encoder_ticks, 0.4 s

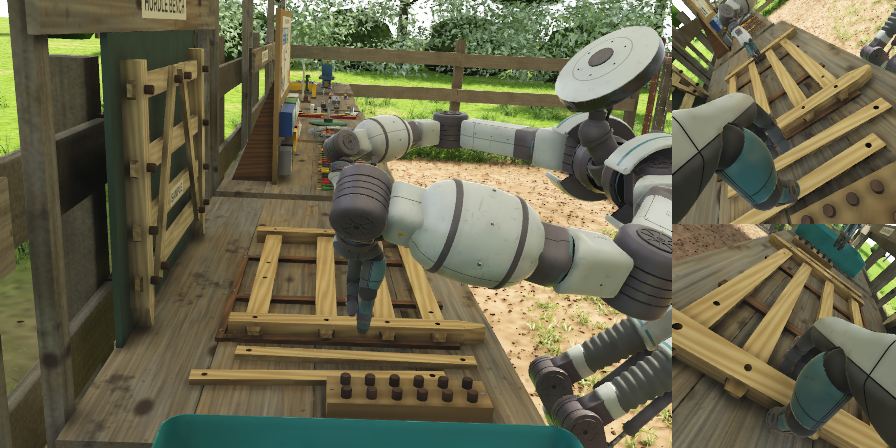R joints 126 55 -93 95 120 -65 -58, 743 -213 34, 0 -2 -100, -1 100 -2, 52, tips 21 22 153, 30 94 155, 5 94 155. L joints 116 64 -64 67 117 -100 -81, 748 539 133, 0 0 -100, 1 100 0, 42, tips 21 -27 153, 30 -90 154, 6 -89 154. Torso joints 280. Base. Camera 835 1540 588, -3 -96 -29, -100 2 5
3482,2669,987,3126,3408,1306,1391,52,21,22,153,30,94,155,5,94,155,3363,2773,1323,2810,3376,905,1121,42,21,-27,153,30,-90,154,6,-89,154,280,0,0,2048

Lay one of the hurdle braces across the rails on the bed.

3541,2725,992,3186,3398,1305,1504,52,21,22,153,30,94,155,5,94,154,3311,2773,1318,2907,3379,985,1166,43,21,-27,153,30,-90,154,6,-90,155,282,0,0,2048
